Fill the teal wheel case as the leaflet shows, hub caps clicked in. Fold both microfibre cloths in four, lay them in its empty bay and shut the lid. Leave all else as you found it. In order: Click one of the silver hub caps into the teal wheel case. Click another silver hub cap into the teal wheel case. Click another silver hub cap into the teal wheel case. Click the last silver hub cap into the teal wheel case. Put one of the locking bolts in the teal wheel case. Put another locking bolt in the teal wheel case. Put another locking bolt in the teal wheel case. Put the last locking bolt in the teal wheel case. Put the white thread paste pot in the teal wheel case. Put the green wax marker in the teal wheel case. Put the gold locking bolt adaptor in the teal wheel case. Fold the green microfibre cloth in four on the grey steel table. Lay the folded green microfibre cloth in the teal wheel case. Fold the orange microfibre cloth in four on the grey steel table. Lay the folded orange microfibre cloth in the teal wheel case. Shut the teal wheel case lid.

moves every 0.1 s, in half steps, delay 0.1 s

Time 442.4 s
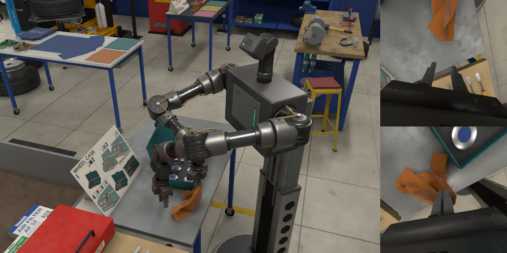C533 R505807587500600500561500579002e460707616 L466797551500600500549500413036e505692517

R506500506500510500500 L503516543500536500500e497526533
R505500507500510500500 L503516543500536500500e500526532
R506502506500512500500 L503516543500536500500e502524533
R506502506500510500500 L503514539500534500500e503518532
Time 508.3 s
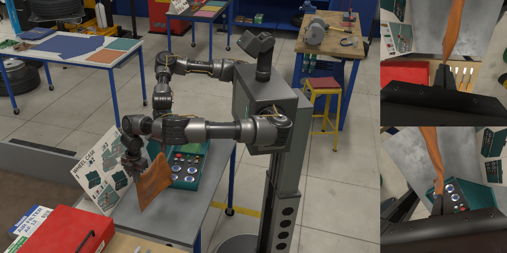C533 R464764601500600500413500549002e468669656 L437764552500600500587500452002e486675519

hold
hold
hold
hold
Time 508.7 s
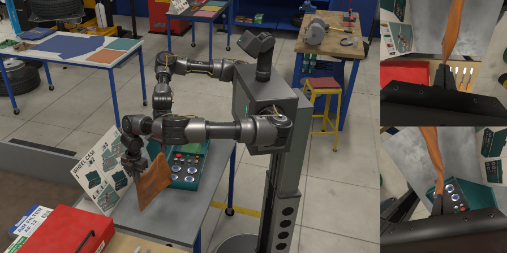C533 R464764601500600500413500549002e468669656 L437764552500600500587500452002e486675519

hold
hold
hold
hold
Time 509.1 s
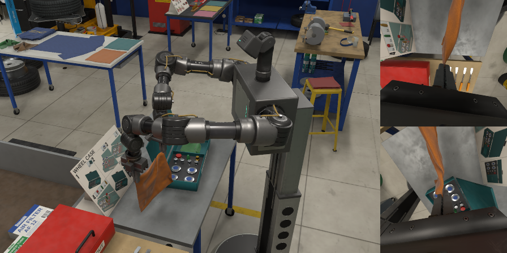C533 R464764601500600500413500549002e468669656 L437764552500600500587500452002e486675519

hold
hold
R500508500 L500508500
R502518500 L502516500
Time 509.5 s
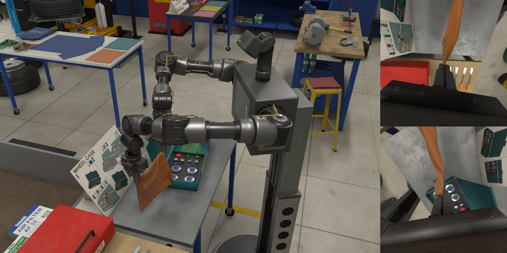C533 R464764601500600500413500549002e468669656 L437764552500600500587500452002e486675519

R502530499 L502526500
R502536499 L500532500
R502540499 L500536500
R504542501498498500500 L502536500
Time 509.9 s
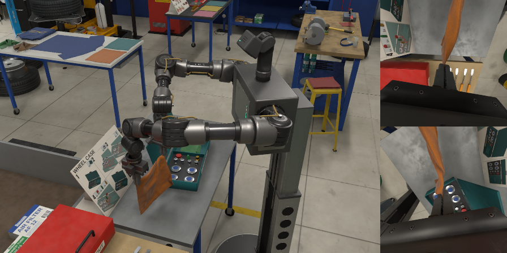C533 R464769601500600500413500549002e467673655 L438769552500600500588500452002e485678520

R504540501 L504536499
R504540499 L504534499
R509536496500504502500 L504532501500502500500
R518534492500508502500 L504530501500506500500
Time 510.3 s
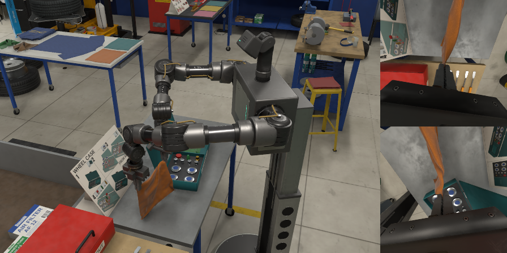C533 R465778601501600500412501548002e467680654 L438776552500600500587500452002e485683520

R525530490500510500500 L508526500500510500500
R530528489500510500500 L512522501500512500500
R530522487500512500500 L512518501500512500500
R532518485500514500500 L512516501500512500500
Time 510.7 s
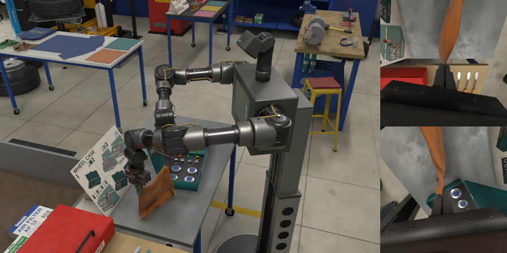C533 R469785599500600500416500554002e467685652 L440782552500600500584500446002e485687520

R533512483500514500500 L512512501500514500500
R533508481500514500500 L512508501500516500500
R533506481500516500500 L510506500500516500500
R533504481500516500500e504502474 L510504500500516500500
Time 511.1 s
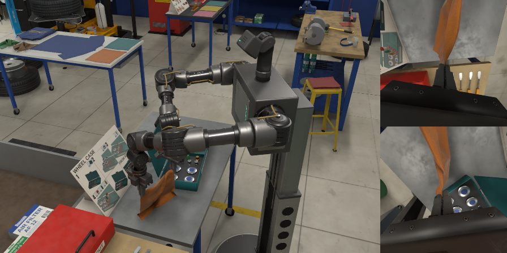C533 R476788595500600500421500562002e467689648 L442785553500600500578500438002e485688519

R533504481500514500500e505502472 L510504500500514500500
R534502479500514500500e506508475 L512504501500516500500
R534502479500516500500 L512504501500516500500
R534504479500516500500 L512502501500516500500
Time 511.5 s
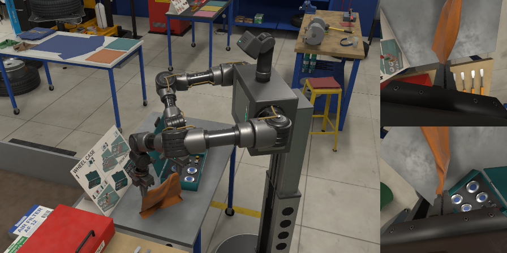C533 R483789591500600500429500570002e468691643 L444786553500600500571500430002e485688518

R533508483500516500500 L514506501500514500500
R529502484500514500500 L510502500500514500500
R522502487500510500500 L508502500500512500500
R517502490500508500500 L504502501500508500500
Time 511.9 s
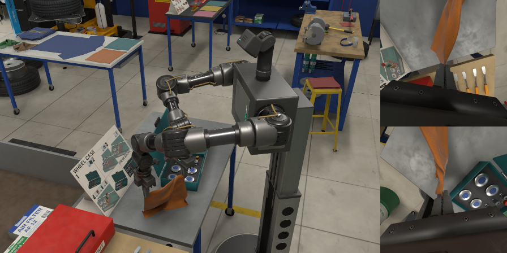C533 R489789588500600500437500578002e470693638 L447787553500600500563500422002e486687517

L502500500
hold
hold
hold
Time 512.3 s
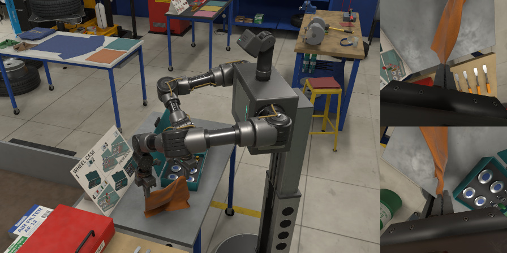C533 R492790586500600500440500580002e470694636 L447787553500600500560500420002e486687516

hold
R503492497 L503492497
R506484493 L506482493
R509476488 L509472490
R512472486 L512466486
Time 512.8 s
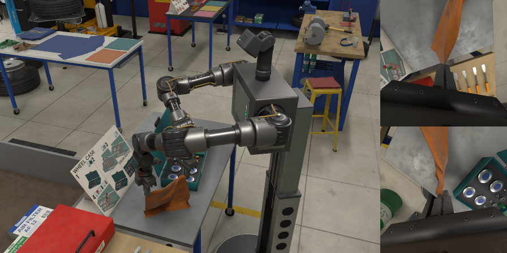C533 R492788585500600500440500580002e470693636 L448785552500600500560500420002e486685515

R512470484 L514464485
R514472483 L514466483
R517480480 L517474480
R521490474 L521484474
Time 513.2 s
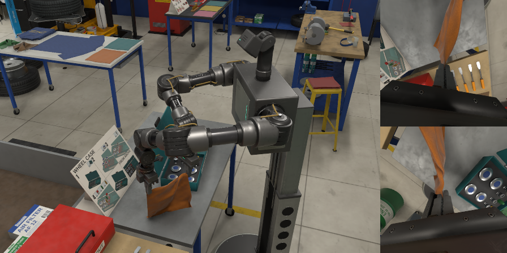C533 R494782582500600500440500580002e471689633 L450778549500600500560500420002e487680510

R519498472 L521492472
R519504472 L519498474e511488474
R517506480e510504476 L515502479
R514506487e509502480 L512502486
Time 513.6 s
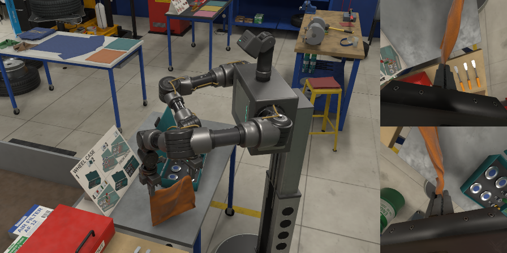C533 R499782576500600500440500580002e473689627 L455776543500600500560500420002e489678503

L506500493
R502506499 L502504499
R497520503 L497516503
R494534507 L494528509
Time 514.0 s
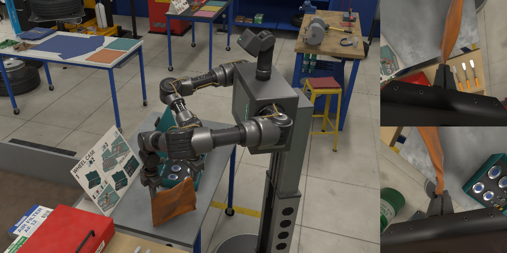C533 R500783575500600500440500580002e474690624 L456777542500600500560500420002e490677501

R488536516 L490532514
R484530523 L485524521
R482524524 L481520526
R481524526 L481522528
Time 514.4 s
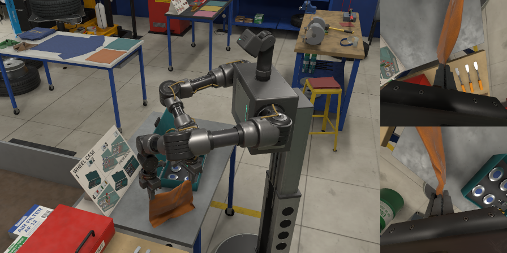C533 R497790578500600500440500580002e474694627 L453783545500600500560500420002e488681505

R483526527 L481524526
R482530524 L482528524
R482530522 L482530522
R482530524 L482530522
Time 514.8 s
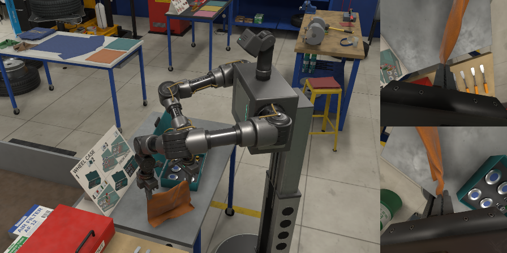C533 R494796583500600500440500580002e472698632 L449788550500600500560500420002e486686513

R482530524 L482530522
R482530524 L483530527
R482530524 L483528527
R484530525 L482528524
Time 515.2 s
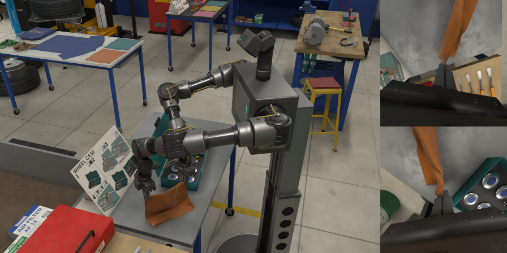C533 R490802589500600500440500580002e471702637 L446795555501600500560500420002e485692521

R482532524 L482530522
R482530524 L482530524
R482530524 L482530524
R482530524 L482530524
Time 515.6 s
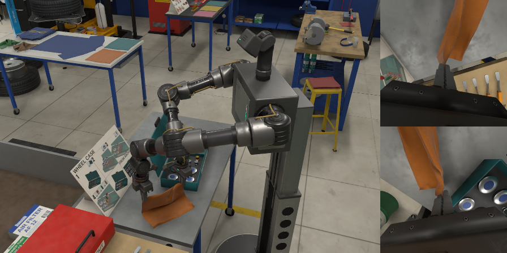C533 R486808594500600500440500580002e471706642 L442801560501600500560500420002e485698530

R482532524 L482530524
R487528521 L483528520
R500522502 L498528501e506532510
R513516482e505512479 L513526482e501522469
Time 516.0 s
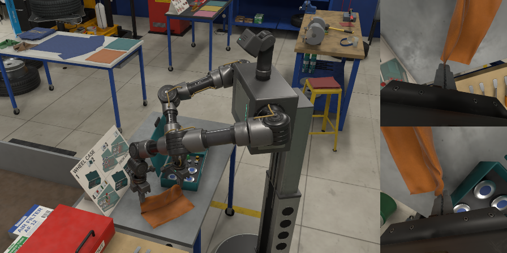C533 R483815598500600500440500580002e471710647 L438807565500600500560500420002e487705541

R522512470 L522524470
R523510466 L523522466
R524514469 L524526469
R523514473 L523524473
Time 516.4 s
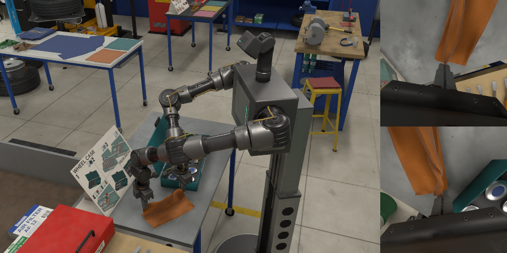C533 R487818592500600500440500580002e473712642 L442812559500600500560500420002e487708534

R523512473 L523524475
R521510474 L521524474
R515508481 L513516481
hold
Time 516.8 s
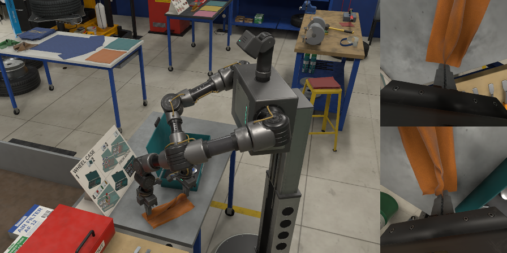C533 R491820587500600500440500580002e475716635 L447817554500600500560500420002e488711527

hold
hold
hold
hold
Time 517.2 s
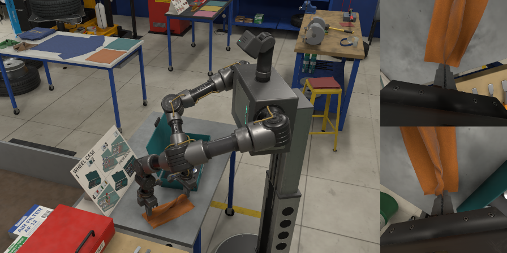C533 R491820587500600500440500580002e476716635 L447817553500600500560500420002e488711526

R504500493 L503502497
R507502487500502500500 L506506493500502500500
R510504484500504500500 L510510492500504500500
R511506482500504500500 L511512490500504500500
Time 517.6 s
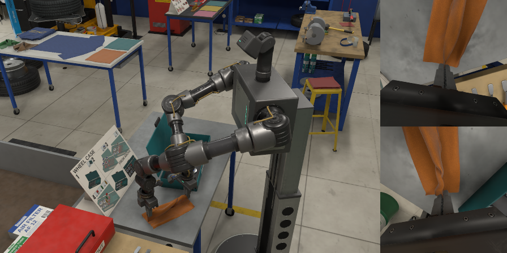C533 R492821585500600500440500580002e476717634 L447818552500600500560500420002e488711525

R513506479500504500500 L513514489500504500500
R515506479500504500500 L511514488500504500500
R513506479500504500500 L511514488502504500500
R513506481500504500500 L511512488502504500500
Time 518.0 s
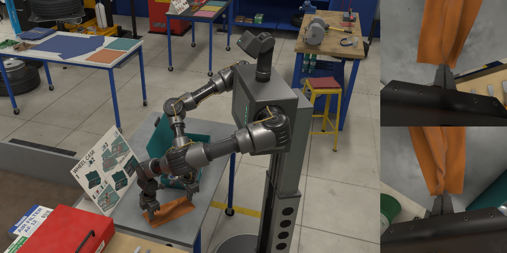C533 R495822581500600500443500582002e479719630 L450821550500600500557500418002e489713522

R513510481500504500500 L511514488500504500500
R513512482 L509516488
R510514486500502500500 L509520490
R506514491 L506520491
